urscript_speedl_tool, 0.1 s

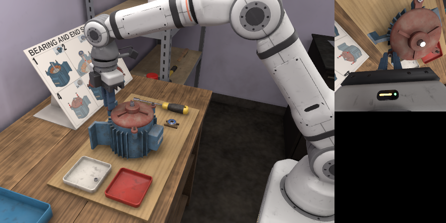R -153 449 668, 1 100 0, 65 -1 -76, 14. Camera 602, 3 57 82, 100 -5 0

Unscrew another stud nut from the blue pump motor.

speedl(in_tool([0.000, 0.000, 0.000, 0.00, 0.00, 0.00]), a=5)
rq_move(255)
